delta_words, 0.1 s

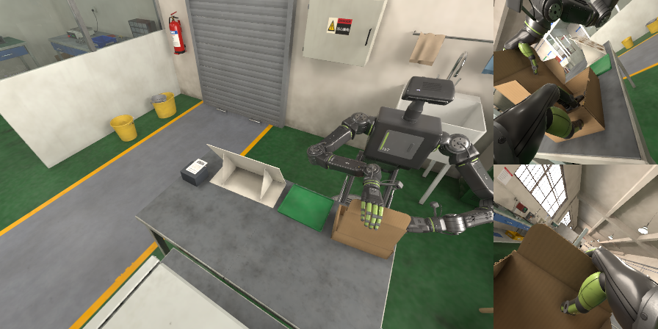R 457 788 484, -24 72 -65, -26 -69 -67, 80, tips 14 -2 124, 21 93 125, 4 93 126, -13 94 122, -28 93 108. L 639 965 563, -46 88 9, 86 47 -18, 7, tips 13 -33 124, 23 -53 125, 5 -57 125, -10 -42 56, -22 -42 51. Base. Camera 1825, -2 69 73, 100 3 0

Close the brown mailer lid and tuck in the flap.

R right 1 down 15 away 4 tipnear 7 cw 1 tipleft 2 close 6t501506501i500500500m500500500r500500500l500502500 L right 0 tipaway 0 close 7t505481494i499505498m500514492r500500500l501501501 B500500500
